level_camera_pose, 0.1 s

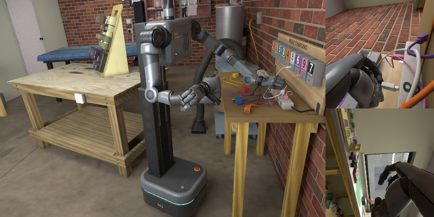R 41 383 881, -85 49 -21, -5 -47 -88, 16, tips 17 24 107, 26 69 109, 6 44 75, -13 40 67. L 698 496 1339, 87 39 -31, 1 61 79, 0, tips 14 -38 108, 24 -50 110, 6 -44 70, -13 -41 62. Base. Camera 1438, -3 39 92, 100 8 0
R510596470415549479495453412016t500500500i500500500m500500500r500500500 L675624585587539469501561579000t500500500i500500500m500500500r500500500 B500500500

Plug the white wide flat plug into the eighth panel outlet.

L673624585587539469501561579000t504495498i500506496m500500499r500500499
